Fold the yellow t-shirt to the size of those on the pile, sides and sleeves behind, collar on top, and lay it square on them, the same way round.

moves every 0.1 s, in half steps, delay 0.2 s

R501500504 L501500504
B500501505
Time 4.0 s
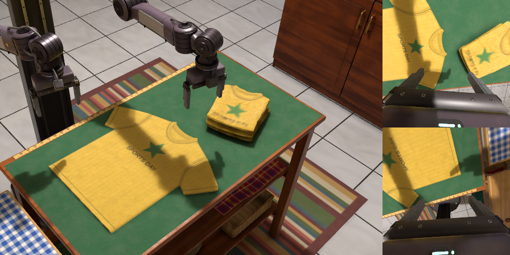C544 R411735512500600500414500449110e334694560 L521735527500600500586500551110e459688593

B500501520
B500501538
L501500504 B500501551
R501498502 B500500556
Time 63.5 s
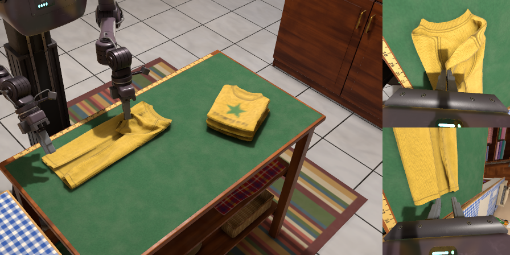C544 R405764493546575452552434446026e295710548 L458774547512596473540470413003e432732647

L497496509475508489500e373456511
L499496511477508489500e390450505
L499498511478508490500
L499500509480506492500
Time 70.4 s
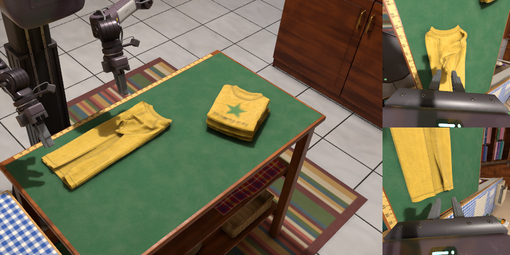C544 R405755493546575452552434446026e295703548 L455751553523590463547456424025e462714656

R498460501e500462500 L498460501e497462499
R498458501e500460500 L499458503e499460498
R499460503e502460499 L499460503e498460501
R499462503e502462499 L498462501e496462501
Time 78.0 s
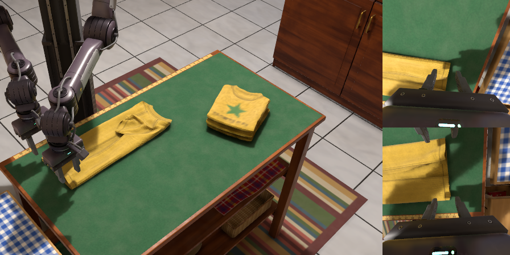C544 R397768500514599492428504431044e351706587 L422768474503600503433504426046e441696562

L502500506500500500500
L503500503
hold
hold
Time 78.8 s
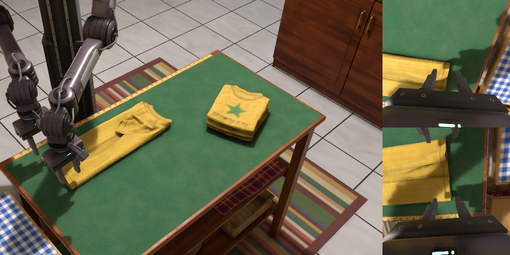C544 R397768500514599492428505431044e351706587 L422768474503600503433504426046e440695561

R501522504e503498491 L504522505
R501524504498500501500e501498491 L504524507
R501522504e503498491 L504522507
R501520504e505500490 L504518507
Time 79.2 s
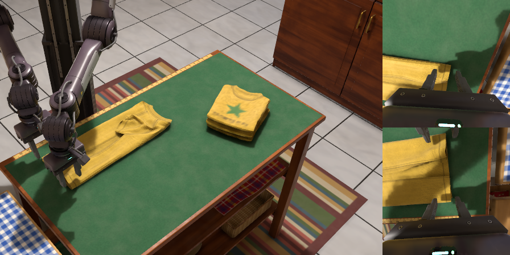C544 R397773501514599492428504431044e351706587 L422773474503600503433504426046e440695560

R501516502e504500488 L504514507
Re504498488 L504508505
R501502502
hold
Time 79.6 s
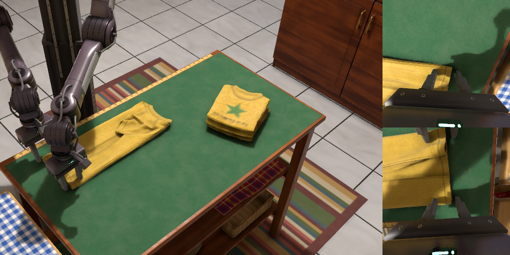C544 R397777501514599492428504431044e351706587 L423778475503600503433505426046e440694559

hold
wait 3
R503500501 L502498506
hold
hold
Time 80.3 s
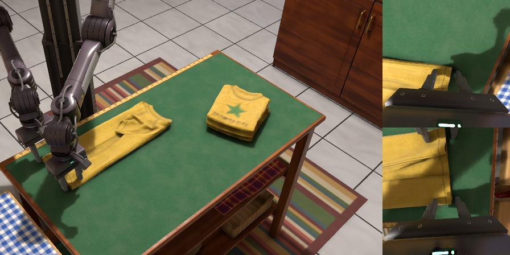C544 R397777501514599492428504431044e350706587 L423778475503600503433504426046e440694559

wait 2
R501504502 L504502505
R503506501 L504506505
R503506501 L502506506
R501504502 L502504506
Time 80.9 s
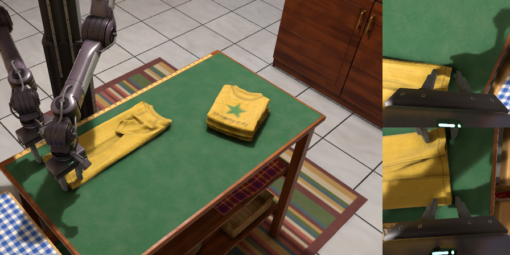C544 R398778501514599492428504431044e351706587 L423778475503600503433504426046e440694559

R501504502 L502504506
R501504502 L502504506
R503504501 L504504505
L504504507
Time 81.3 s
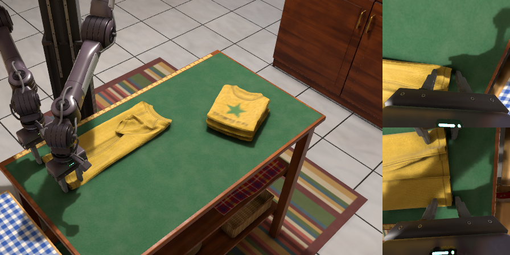C544 R398779501514599492428504431044e351706586 L423780475503600503433504426046e440694559

R503504501 L503504508
R503506501500500500496 L504504507500500500494
R503506503 L505504509
R504506505500500500491 L506504511500500500489
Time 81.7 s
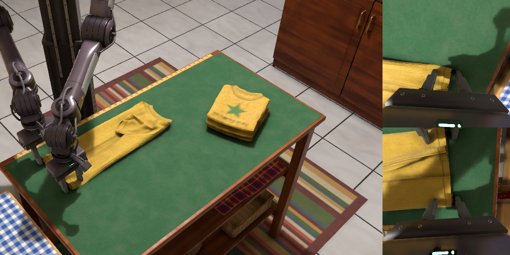C544 R398780501514599491428504431044e351706586 L423780475503600503433505426046e439693558

R506504506 L508504510
R507504508500500500488 L508504512501500502484
R504506505 L507504508
R504506505498500501495 L504504507498500501495
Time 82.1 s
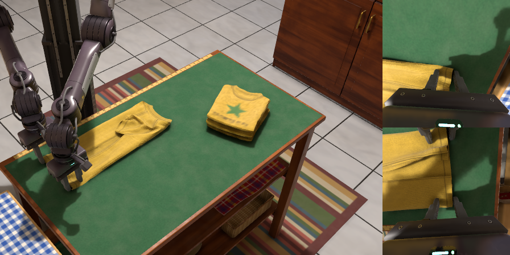C544 R399780501514599492428505431030e352706586 L423780476504600504433505426030e440693558

R504506507 L505504509
R504506505501500502495 L507506508498500501495
R504506507 L508506510
R504506505500502500495 L505506509500500500495
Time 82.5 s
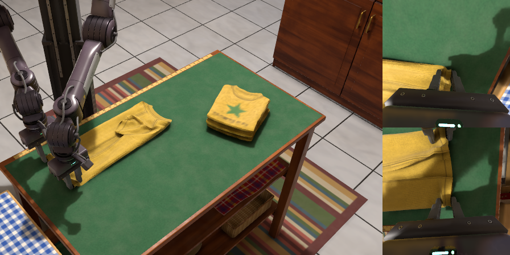C544 R400780502514599491428504431020e352706587 L424780476504600503433505426021e440694560

R504506507 L508506510
R504506507499500503495 L507506508501500502495
R504506507 L507506508
R502506506500500500497 L505506509498500501496
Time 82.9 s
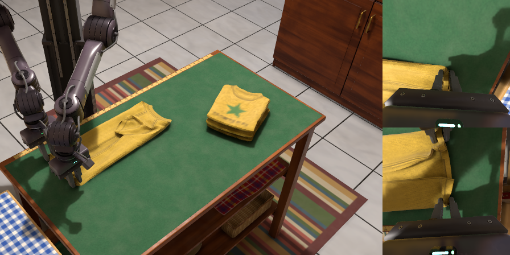C544 R400780503514599491427505431011e352706587 L425780477504600503432505426011e441695561

R504506507 L508506510
R504506507 L508506510
R505506509 L508506512
hold
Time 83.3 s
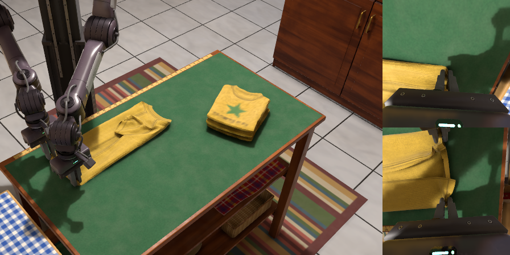C544 R401780503514599491427504431007e352706587 L425780477503600503432504427007e441696562

hold
R503506508 L508508510
hold
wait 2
R503498508 L508500510502498499500
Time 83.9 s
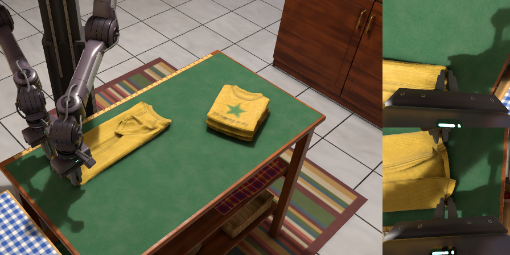C544 R401780503514599491427504431007e352706587 L425780477503600502432504427007e441697563

R503490508 L508492512
R503480508499498498500 L508482510501498497500
R503474508497498497500 L506472506499500498500
R503470508497500497500 L506468506
R504468507497500497500 L506468511497500499500
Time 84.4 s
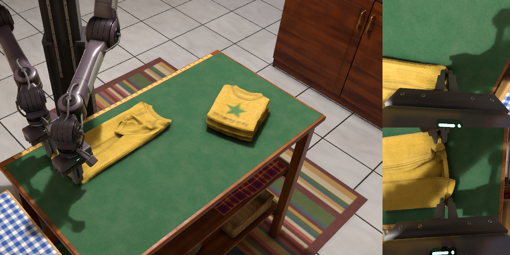C544 R402777504515598491428505431007e351706588 L427778479504600504433505426006e442698564

R507466508495500497500 L508466510
R509464510495500497500 L512464511497500499500
R510464511495500497500 L513464513
R510464511494502496500 L513464513497500499500
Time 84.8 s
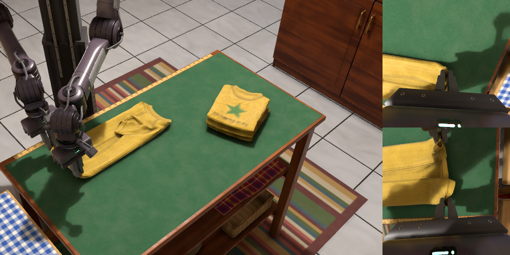C544 R402770506518598488428504431007e349706592 L427771480504600502433504426006e444700568

R513464513494502496500 L513464515497500497500
R513466515495500497500 L513466515497500497500
R514466516495500497500 L516468516
R516468516494500496500 L518468517497500499500
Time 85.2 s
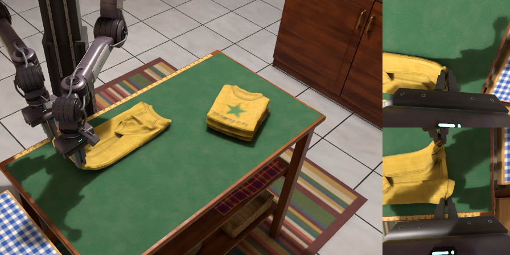C544 R405762508520597484428504431007e347706595 L430762482506600500433504426006e447702572

R518468517495500497500 L519468519495500497500
R520470521495500497500 L520470521
R521472520495500497500 L520474523497500499500
R522474522495500497500 L522474522495500497500
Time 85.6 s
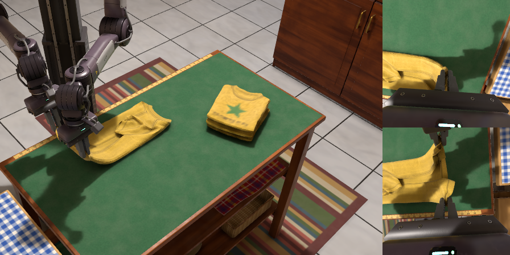C544 R408755511523595480428503431007e343707596 L433755485508600497433503426006e451703577

R521476520496500499500 L522478522
R521478520496500499500 L521480520496500499500
R521480518496500499500 L520482521496500499500
R519484519497500499500 L519484519497500499500
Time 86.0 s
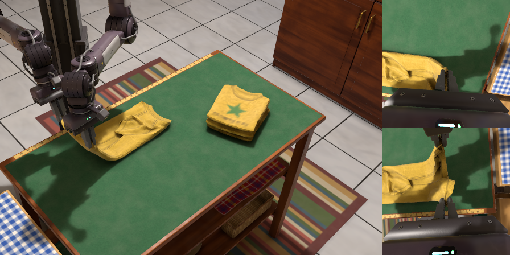C544 R412749515524594477428502431007e339707595 L438749489509599494433502426006e455705582

R518486517497500499500 L516488518497500499500
R515490514497500499500 L513490515497500499500
R509494510
L503500503
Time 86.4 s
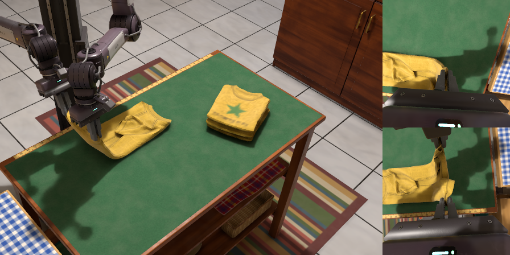C544 R416745519525593474428501431007e336707592 L442745493510599491433500426006e457706587

hold
hold
L503500503
hold
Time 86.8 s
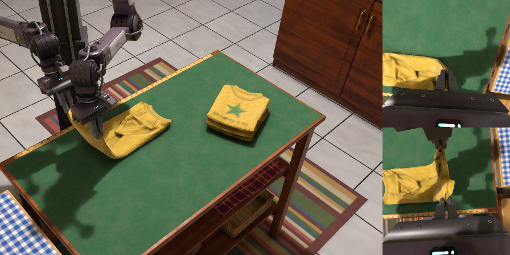C544 R417745520526593474428500431007e336707591 L442745494510599491433500426006e458706587

hold
hold
R503500503
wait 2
R503498503
hold
B497504500
B489513500
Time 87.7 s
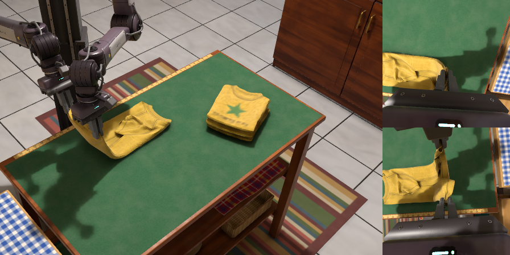C544 R417745520526593474428501431007e336707591 L443745494510599491433500426006e458706588

B480525500
B473535500
B467542500
B463545500
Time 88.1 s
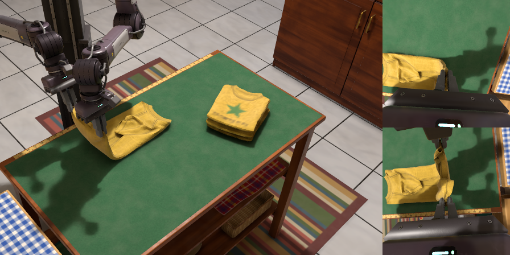C544 R421745523526593474428501431007e340707595 L446745497511599491433501426006e463706593

R502500499498500501500 B462546501
B464545501
B468542498
B474535499
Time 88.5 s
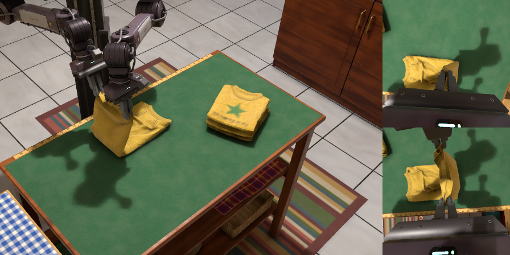C544 R440744543526593473428500431007e359707611 L465743517510599490433500426006e480706610

B481523500
B490511500
hold
hold
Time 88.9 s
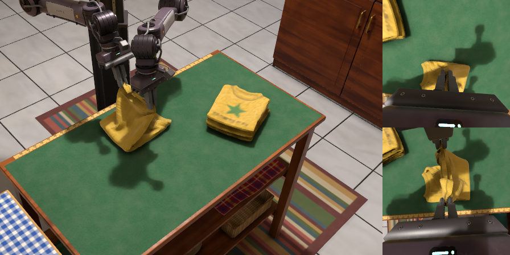C544 R456744556525593473428499431007e373707626 L481744530510599491433499426006e495706623

hold
hold
hold
hold
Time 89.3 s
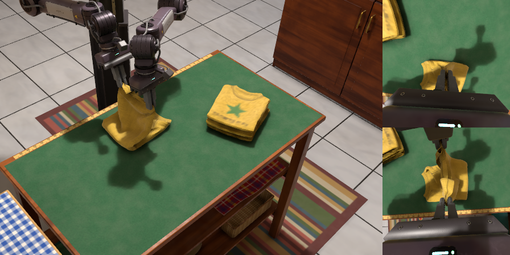C544 R455745554526593474428500431007e374707627 L480745528510599491433500426006e496706623

hold
hold
hold
hold
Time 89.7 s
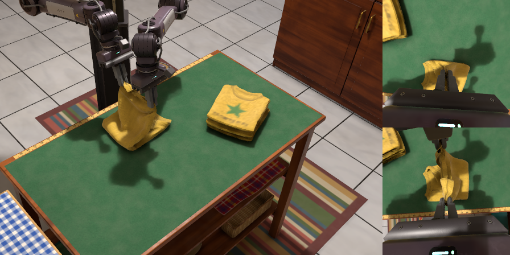C544 R455744556525593473428500431007e373707626 L481744530510599491433500426006e496706624

R502500506
hold
hold
hold
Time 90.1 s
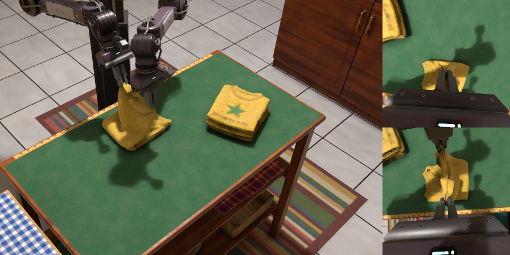C544 R455745555525593473428500431007e373707626 L481744529510599491433500426006e496706623

hold
hold
Le485500488
hold
Le480498485
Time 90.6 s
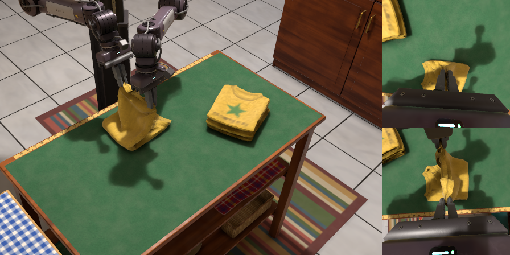C544 R455745556525593473428500431007e373707626 L481745529510599491433500426006e496706623

hold
Le481498481
hold
hold
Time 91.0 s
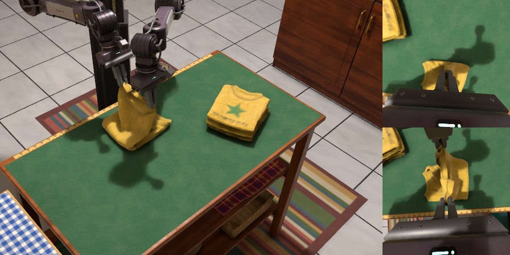C544 R455744556525593473428500431007e373707626 L481744529510599491433500426006e492706624

Re504500505
R503502503
R504506505 L504504505498502501500
R507510508 L505510509
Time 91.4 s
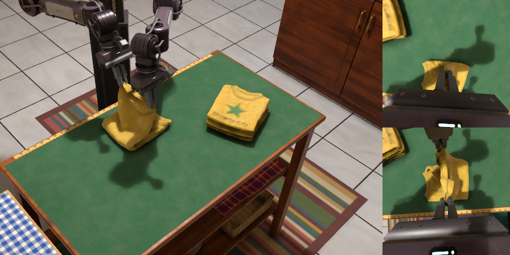C544 R455745556525593473428500431007e373707626 L481745530510599491433500426006e491706623

R509514510498500501500 L506514511498500501500
R512516511 L508516510497500503500
R513518513496500501500 L508518512
R513522513495500504500e492498490 L506520513497500503500
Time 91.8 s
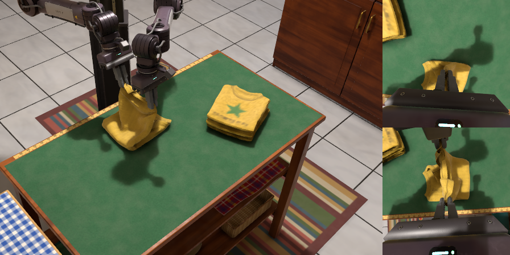C544 R456747557525593473428499431007e372707626 L481746531510599490433499426006e491706625

R513524513495500504500e492498484 L508522512495500504500
R513524515495500504500e497498484 L509524514494500506500
R514526516494500506500e499498479 L509524514492500507500
R514526516492500507500 L509524516492500507500
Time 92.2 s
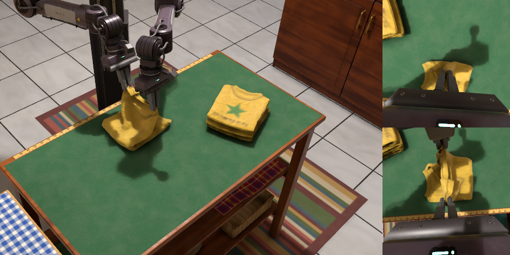C544 R458751559523593470428496431007e370707622 L483750533507599487433495426006e492707629

R513528515492500509500 L509526516492500509500
R513528515492500509500 L509526514490500509500
R513528515490500509500 L508526512489500510500e499500511
R513528515489500512500 L509526514487500513500e497500511
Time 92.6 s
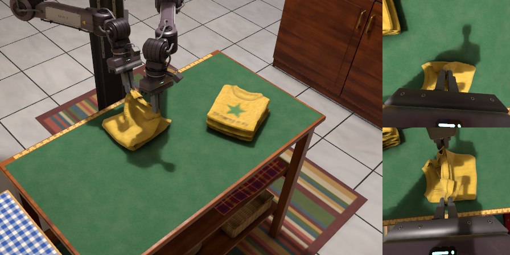C544 R461757561518592465428488431007e370706614 L484756535501598482433487427006e491707636

R513528515486500515500 L509526514486500515500e489500516
R511528515484500516500 L508524512486500515500e482498516
R511526513484500516500 L508522512484500516500
R508524512484500516500 L506522511482500516500
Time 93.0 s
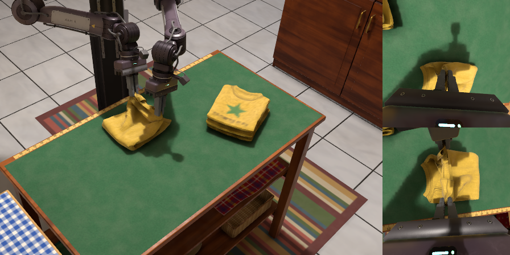C544 R463763564509590457430476433007e374704604 L486761538492596473435474428006e489707642

R508522512486500515500 L506520511484500516500
R508520510486500515500 L505518509486500515500
R507516508488500515500 L506516506487500513500
R506512506491500511500 L506512504490502509500
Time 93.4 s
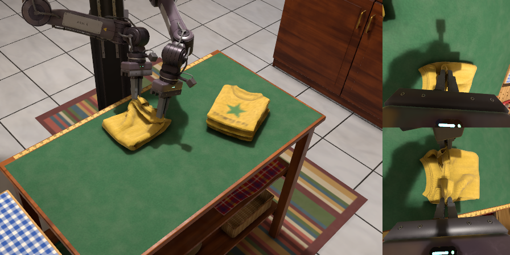C544 R465768566499585447434460437007e384700597 L487766540481590462439458432006e484706647

R504508505 L504508505
L501502504498500501500
hold
hold
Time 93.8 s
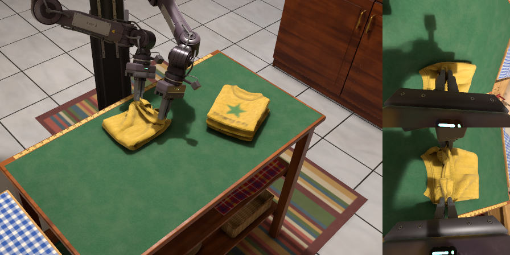C544 R466771567492580441437450440006e391699596 L488768541474586456442450436006e483706648

R503502503498500501500
hold
L505502503
L505504503
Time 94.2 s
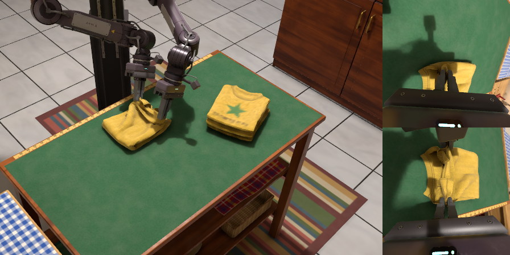C544 R466771567492580441437450440006e391699596 L488768541474586456442450436006e483706649

hold
hold
hold
hold
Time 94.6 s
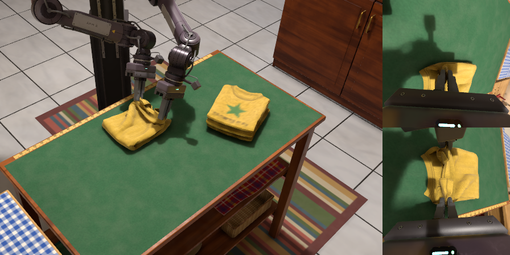C544 R466771567492580441437450441006e391699596 L488768541474586456442450436006e483706649

Re483498487
hold
Re482496483
L503500503499500503500
R504500505499500503500e490496489
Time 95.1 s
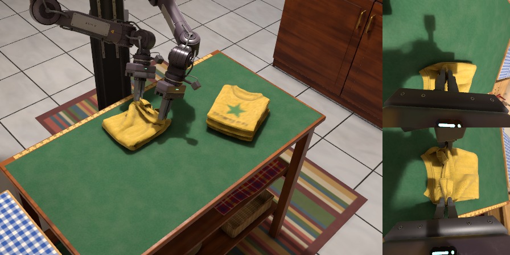C544 R466771567492580441437450440006e390698595 L488768541474586456442450436006e483706649

R508502510 L504500505497500503500
R511502509497500503500 L504502507496498506500
R510502511495500504500 L504502507496500506500
R510500511497500503500 L506502504497500503500
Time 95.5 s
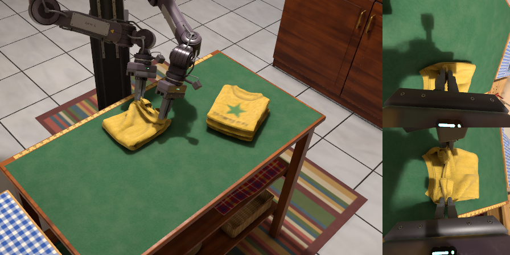C544 R467771568491580440438449441006e390697592 L489768541472585454443447437006e483706649

R509502508499500503500 L506502504499500503500
R504502505499500503500
R501502504 L501500502498500501500
L501500502
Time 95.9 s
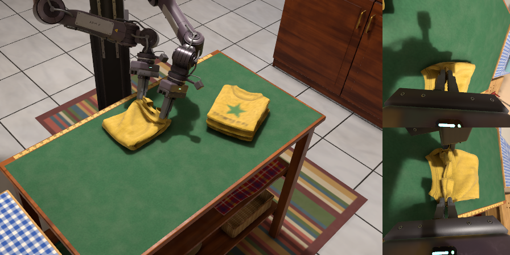C544 R468771569489578438439446442006e394697593 L489768542470583453445445437006e483706649

Le494500489
hold
hold
hold
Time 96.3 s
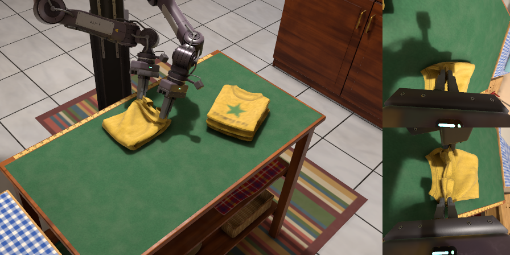C544 R468771569489578438439446442006e394697593 L489768542470583453445444438006e482706649

hold
R501504502
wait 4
Re485498488
hold
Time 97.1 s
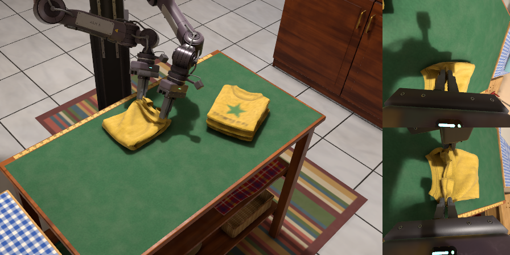C544 R468771569489578438439446442006e394697593 L489768542470583453445445438006e482706649

R503502501500500500520 L503502501500500500520
hold
hold
hold
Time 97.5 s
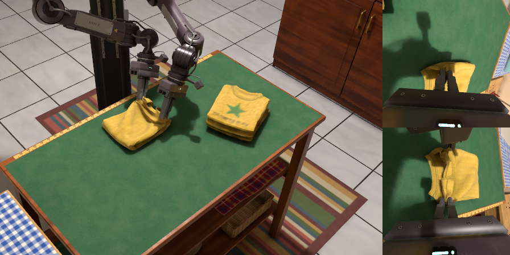C544 R468771569489578438439446442006e394696592 L489768542470583453445445438006e482706649

R503500503
R502496506 L504498505
R503494509 L507492508
R504492513 L509490510
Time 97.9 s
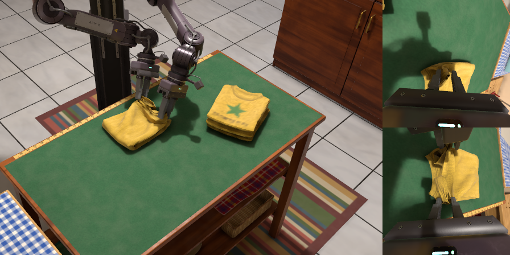C544 R468771569489578438439446442027e394696592 L489768542470583453445445438026e482706649

R508488516 L510488511
R506486517 L512484511
R506486517 L515484512
R506482519 L515482514
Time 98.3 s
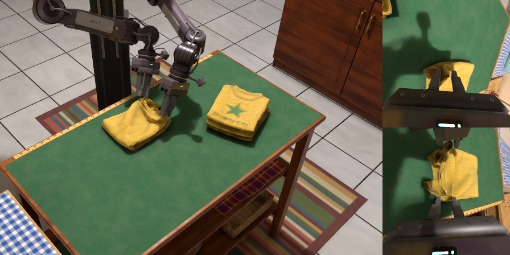C544 R469769572489578438439446442026e394696592 L491766543470583453445445438026e482706650

R509480522 L516478516
R508478525 L516476516e494500489
R508480525 L516478516500500500500
R505490515 L511488509
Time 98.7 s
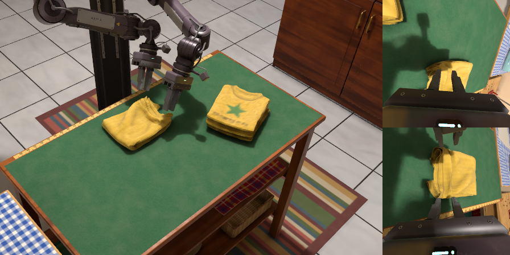C544 R470765575489578438439446442026e396695591 L494761546470583453445445438026e482706650

L506498504
hold
hold
hold
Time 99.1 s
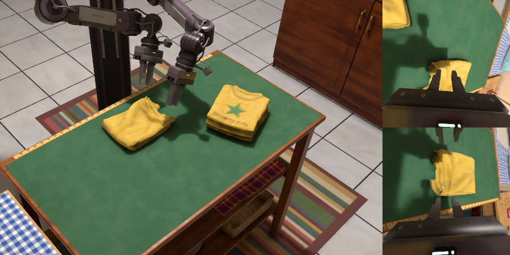C544 R471762579489578438439446442026e397694590 L496758548471583453445445438026e482705650

hold
R491498492503494501500 L503500501503494501500
R480496484507490502503 L502498499508490504503
R473494475511488501500 L499496498509488503500
R472494473511484501500 L501496497509484503504
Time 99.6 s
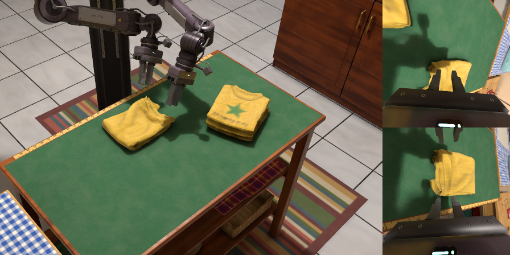C544 R470761578490578439441446440026e395694590 L496758548471583453446445436026e481705649

R470494472511482501500 L501494497510484505500
R469494470513482500500 L504494499510482505500
R468492468513482502500 L502496499512480504500
R468492468513480502504 L501496497513480506504e496502474
